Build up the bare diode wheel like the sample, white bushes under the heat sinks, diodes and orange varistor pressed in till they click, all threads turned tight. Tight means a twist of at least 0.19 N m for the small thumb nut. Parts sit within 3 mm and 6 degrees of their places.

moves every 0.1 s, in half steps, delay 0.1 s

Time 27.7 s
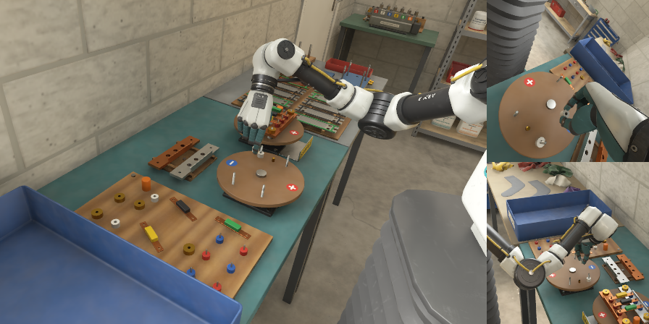C534 R526619449500600500480500402004t515533624i516560625m507545563r490542556l478542551e602590456

R588484519498468500500
R577496498498464500500
R549510488500472498500
R522520489500484498500
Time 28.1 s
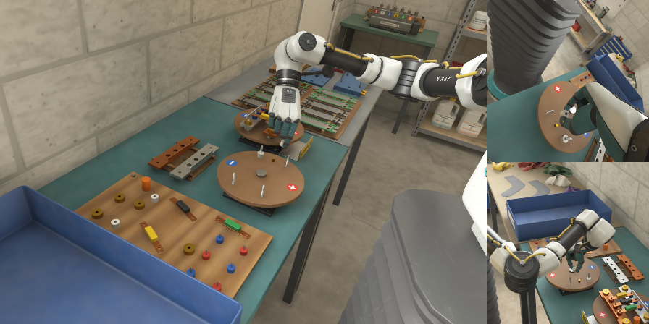C534 R544617454499600500501500400004t515533624i516560625m507545563r490542556l478542551e619570469

R507518493
R501510496
R500502498
hold
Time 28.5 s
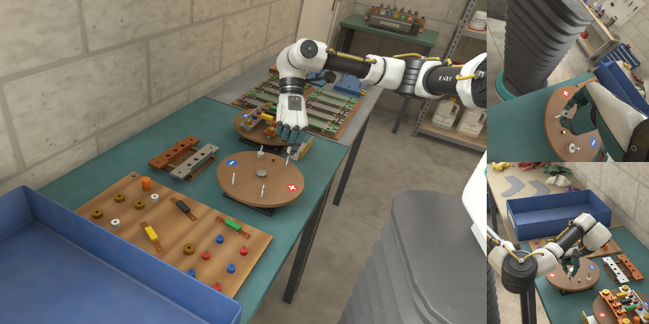C534 R547621452500600500508500400004t515533624i516560625m507545563r490542556l478542551e620571468

hold
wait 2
R500498498
R498498498
hold
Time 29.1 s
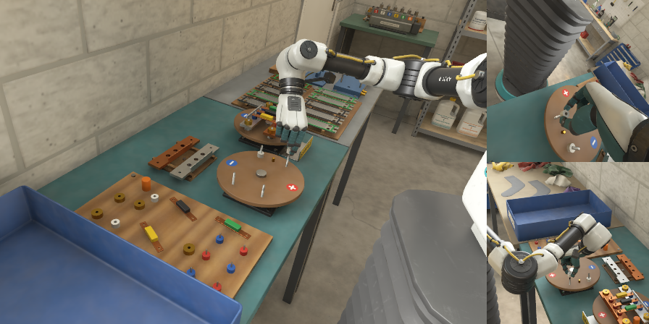C534 R547621452500600500508500400004t515533624i516560625m507545563r490542556l478542551e620571468

hold
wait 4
R501500496
R501504496
R501506496
